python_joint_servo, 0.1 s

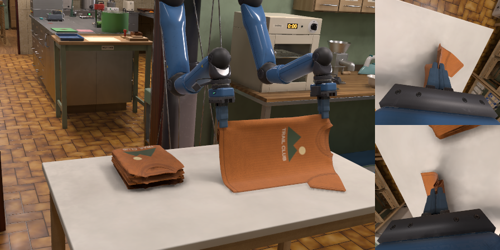R joints 8 13 112 -1 -110 -88, 533 -280 192, 25 -4 -97, -95 18 -26, 5. L joints -6 25 94 1 -105 -95, 614 158 193, 25 -4 -97, 95 -18 25, 4. Torso joints 736. Base. Camera 1629 -1239 642, -77 57 -30, 58 81 6
right.servo_j([0.137, 0.231, 1.954, -0.009, -1.927, -1.529])
right.gripper.move(0.005)
left.servo_j([-0.099, 0.432, 1.648, 0.020, -1.825, -1.655])
left.gripper.move(0.004)
torso.move(0.736)
base.move(0.000, 0.000, 0.000)

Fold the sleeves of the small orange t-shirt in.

right.servo_j([0.136, 0.227, 1.958, -0.011, -1.925, -1.529])
right.gripper.move(0.001)
left.servo_j([-0.100, 0.426, 1.656, 0.018, -1.821, -1.650])
left.gripper.move(0.002)
